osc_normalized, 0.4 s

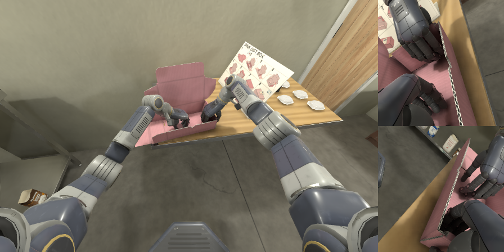R 629 -129 797, 4 -13 -99, -23 96 -13, 21, tips 17 32 122, 21 68 124, 4 70 124, -13 76 121, -27 77 109. L 600 39 790, 1 1 -100, -50 86 0, 26, tips 14 -25 125, 20 -66 125, 4 -67 125, -12 -68 122, -28 -70 109. Base. Head 0 49. Camera 109 -3 1365, 66 0 -75, 0 -100 0

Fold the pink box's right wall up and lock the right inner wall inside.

[0.006, -0.023, -0.006, 0.019, 0.010, 0.008, 0.95, 0.000, 0.047, -0.027, -0.001, -0.034, -0.010, 0.006, -0.032, -0.003, 0.000, -0.032, -0.006, 0.000, -0.035, 0.000, 0.000, 0.000, 0.000, 0.000, 0.000, 0.000, 0.35, -0.003, -0.003, -0.007, 0.006, -0.003, -0.001, 0.000, 0.000, 0.000, 0.000, 0.000, 0.000, 0.000, 0.000, 0.000, 0.000, 0.000, 0.000, 0.000, 0.000]
